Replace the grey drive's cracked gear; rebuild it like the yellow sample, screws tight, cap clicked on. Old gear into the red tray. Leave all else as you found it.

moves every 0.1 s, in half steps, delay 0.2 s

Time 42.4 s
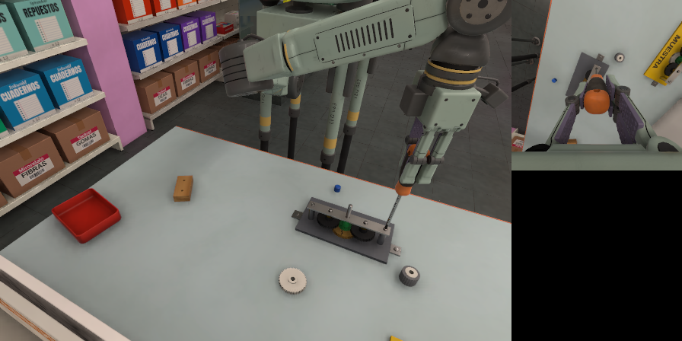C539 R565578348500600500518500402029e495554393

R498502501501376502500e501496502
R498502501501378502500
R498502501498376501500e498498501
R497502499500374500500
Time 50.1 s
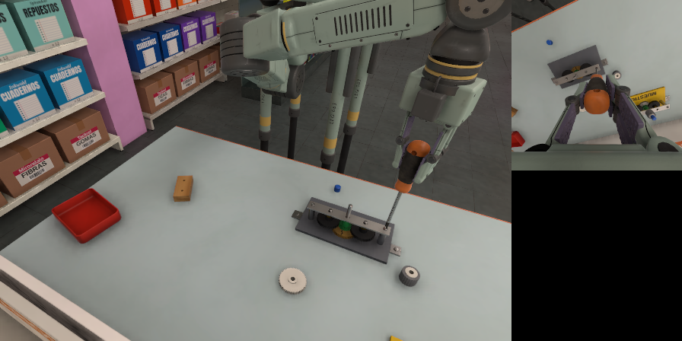C539 R565577349500600500550500413029e495544398

R501500497499622498500e500506496
R499500498500622500500
R499500498500622500500e500500500
R499500498500624500500e499496503
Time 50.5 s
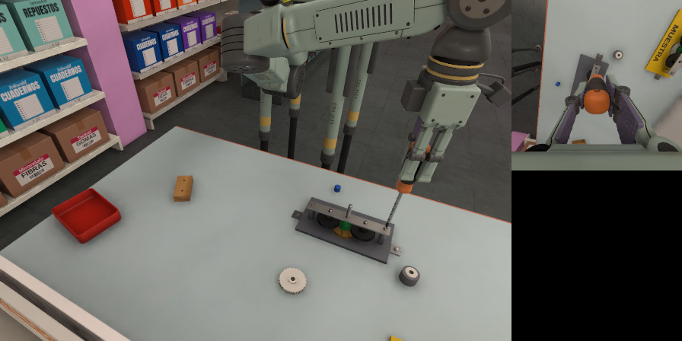C539 R565577348501600500464500407029e495544398

R499500498500622500500e499504498
R497498499500624500500e499498503
R497498499500624500500e499506498
R497500499500626500500
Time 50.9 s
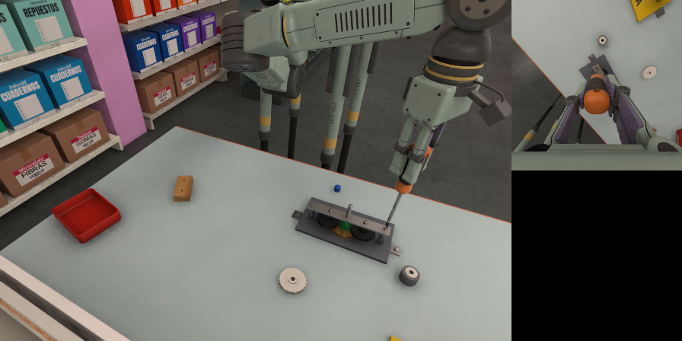C539 R565577348500600500405500468029e495544398

R498500501500624500500e499504498
R498500501498624501500e498500501
R498502501500614500500e498500501
R498506501500576500500e496504498
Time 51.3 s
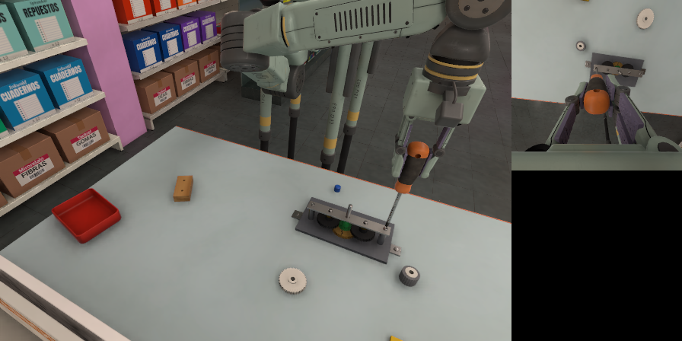C539 R564577348500600499415500553029e495544399

R500510500500522500500
R502510499500456500500e497526485
R502504499500406500500
R502502499500380500500e501524487
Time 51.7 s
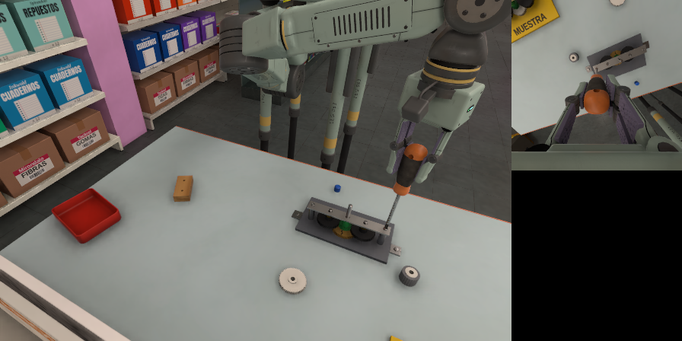C539 R564578348499600499428500570029e494546397

R502502499500376500500
R502502499500376500500
R503502501500376500500
R503502501500374500500
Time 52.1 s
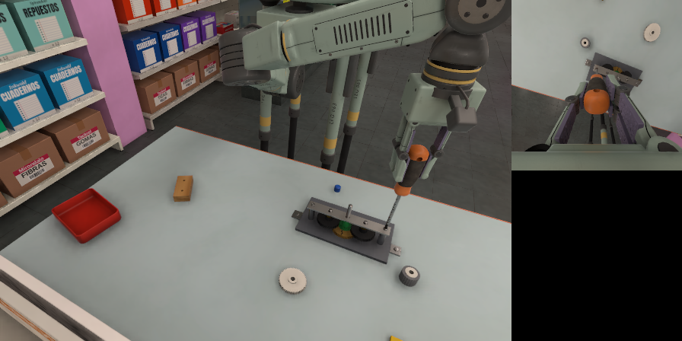C539 R565578348500600499400500492029e495551395

R503502501501374502500e501512494
R501502502501374502500e500502500
R501502502500376500500
R498502501500378500500e497498502
